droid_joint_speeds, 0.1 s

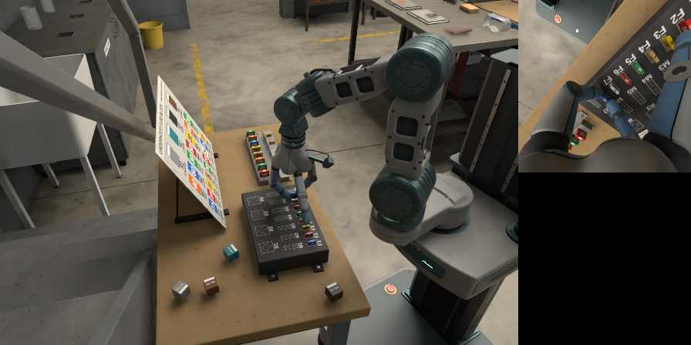R joints -5 66 -4 130 0 54 -46, 354 -225 65, 0 0 -100, 96 -28 0, 15, tips 0 -17 157, 126 0 136, 0 17 157, -127 0 135. Torso joints 552. Base. Camera 760 437 745, -33 -71 -62, -89 46 -5

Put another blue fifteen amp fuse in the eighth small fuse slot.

[0.01, 0.00, -0.01, -0.01, 0.00, 0.02, 0.00, 0.87, 0.000, 0.000, 0.000, 0.000, 0.000, 0.000, 0.000, 0.000, 0.000, 0.000, 0.000, 0.000, 0.001, 0.000, 0.000, 0.00]
